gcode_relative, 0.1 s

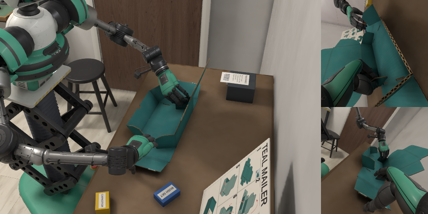R 535 -216 41, -1 31 -95, 3 95 31, 88, tips 15 -5 124, 21 98 126, 4 98 126, -13 99 122, -28 98 105. L 580 106 42, 61 19 -77, -31 95 -2, 0, tips 14 -39 123, 21 -50 125, 5 -51 124, -12 -52 121, -27 -49 109. Base. Camera 870 -901 861, -27 73 -63, 94 33 -2

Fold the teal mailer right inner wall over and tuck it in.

T1 G91 G1 X0.2 Y8.1 Z-1.0 A-0.2 B-0.1 C0.1 S87.9
T2 G91 G1 X0.0 Y0.0 Z0.0 A0.0 B0.0 C0.0 S0.3
